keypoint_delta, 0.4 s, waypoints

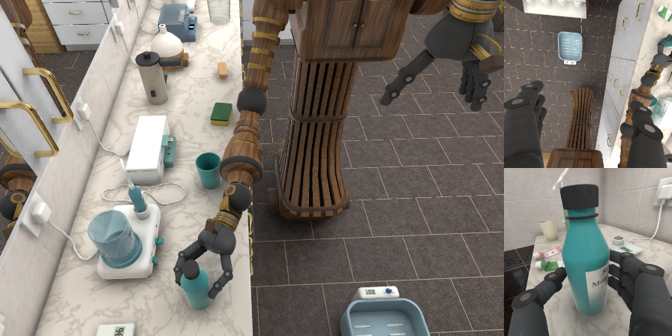R -127 766 309, -37 18 -91, -93 0 38, 60, tips 0 -41 145, 23 37 147, 0 37 147, -23 37 147. L 310 374 487, 0 100 0, -100 0 -4, 126, tips 0 76 145, 23 -74 147, 0 -74 147, -23 -74 147. Camera 1699, 0 76 65, 100 0 0

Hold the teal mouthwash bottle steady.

R497498504496503501504503497t500501500i500492500m500500500r500497500 L498500502
